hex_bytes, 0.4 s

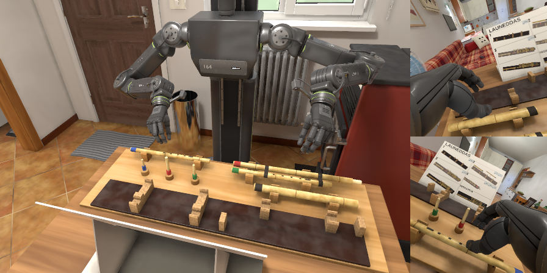R -158 523 740, 21 89 -41, -31 -34 -89, 30, tips 13 18 105, 20 59 106, 5 61 105, -9 33 56, -18 33 50. L 244 437 566, -40 89 -22, 2 24 97, 34, tips 13 -15 105, 20 -62 106, 5 -62 105, -9 -33 56, -18 -33 50. Base. Camera 632, -3 57 82, 100 4 0

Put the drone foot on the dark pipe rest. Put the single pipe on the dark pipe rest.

7F67F481C8127DF7F9CD58078407ED7FE7E27F98007DD7F880180C7EC8028047F16B07BE9CF87A563A2099A8007FC8048067F88078008048008008007EE7FD80D800800800800
